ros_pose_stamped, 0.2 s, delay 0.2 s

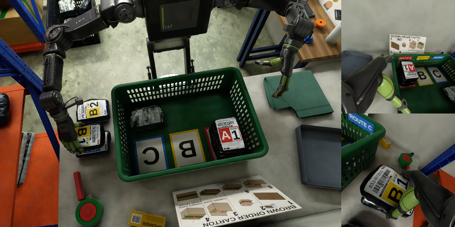R 458 -509 136, -3 18 -98, 100 -3 -4, 96, tips 15 -13 122, 21 114 118, 4 113 122, -12 113 119, -28 107 100. L 426 277 331, 5 -70 -72, -99 -11 5, 96, tips 15 33 110, 21 -126 111, 4 -126 112, -12 -127 108, -29 -120 89. Base. Camera 835 -171 1087, -40 7 -91, 18 98 -1
right_pose: {position: {x: 0.4581, y: -0.5085, z: 0.1365}, orientation: {x: -0.715, y: -0.693, z: -0.050, w: 0.076}}
right_gripper: {position: 0.0960}
right_thumb: {thumb_x: 0.0150, thumb_y: -0.0128, thumb_z: 0.1218}
right_index: {index_x: 0.0209, index_y: 0.1142, index_z: 0.1180}
right_middle: {middle_x: 0.0039, middle_y: 0.1135, middle_z: 0.1215}
right_ring: {ring_x: -0.0125, ring_y: 0.1126, ring_z: 0.1188}
right_little: {little_x: -0.0279, little_y: 0.1072, little_z: 0.1003}
left_pose: {position: {x: 0.4261, y: 0.2774, z: 0.3312}, orientation: {x: 0.696, y: -0.611, z: 0.267, w: 0.266}}
left_gripper: {position: 0.0960}
left_thumb: {thumb_x: 0.0152, thumb_y: 0.0328, thumb_z: 0.1102}
left_index: {index_x: 0.0210, index_y: -0.1259, index_z: 0.1107}
left_middle: {middle_x: 0.0040, middle_y: -0.1260, middle_z: 0.1118}
left_ring: {ring_x: -0.0125, ring_y: -0.1269, ring_z: 0.1078}
left_little: {little_x: -0.0291, little_y: -0.1198, little_z: 0.0895}
base: {forward: 0.0000, left: 0.0000, turn_left: 0.000}

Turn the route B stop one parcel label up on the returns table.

right_pose: {position: {x: 0.4554, y: -0.5129, z: 0.1115}, orientation: {x: -0.705, y: -0.708, z: -0.031, w: 0.041}}
right_thumb: {thumb_x: 0.0135, thumb_y: 0.0168, thumb_z: 0.1246}
right_index: {index_x: 0.0208, index_y: 0.1012, index_z: 0.1222}
right_middle: {middle_x: 0.0044, middle_y: 0.1016, middle_z: 0.1240}
right_ring: {ring_x: -0.0116, ring_y: 0.1008, ring_z: 0.1226}
right_little: {little_x: -0.0281, little_y: 0.1077, little_z: 0.1002}
left_pose: {position: {x: 0.4119, y: 0.3014, z: 0.3272}, orientation: {x: 0.709, y: -0.586, z: 0.237, w: 0.311}}
left_thumb: {thumb_x: 0.0153, thumb_y: 0.0330, thumb_z: 0.1101}
left_index: {index_x: 0.0211, index_y: -0.1259, index_z: 0.1112}
left_middle: {middle_x: 0.0041, middle_y: -0.1260, middle_z: 0.1117}
left_ring: {ring_x: -0.0125, ring_y: -0.1271, ring_z: 0.1078}
left_little: {little_x: -0.0300, little_y: -0.1220, little_z: 0.0863}
base: {forward: 0.0001, left: 0.0000, turn_left: 0.000}
